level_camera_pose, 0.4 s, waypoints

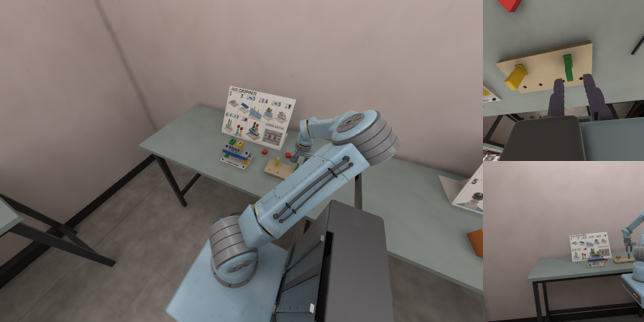R 280 588 553, -1 100 0, 90 1 -44, 28. Camera 683, 0 73 68, 100 0 0
R570647388499600500590501456028

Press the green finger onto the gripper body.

R571659388500600499589500455028
